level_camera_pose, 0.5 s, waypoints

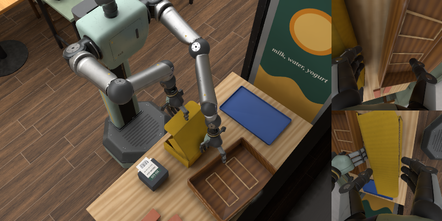R 0 1418 833, 24 94 -23, -68 33 65, 66, tips 0 -43 145, 23 41 147, 0 41 146, -23 42 147. L 169 1547 666, 7 95 -31, 69 -27 -68, 110, tips 0 65 145, 23 -63 147, 0 -63 147, -23 -63 147. Base. Camera 1646, -4 85 52, 100 5 0
R500854458524594477432533565066t500500500i500500500m500500500r500500500 L542887416507595469569473432110t500500500i500500500m500500500r500500500 B500500500

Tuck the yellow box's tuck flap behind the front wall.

R501853457521596480430529565078t500493500i500508500m500507500r500507500 Li500499500
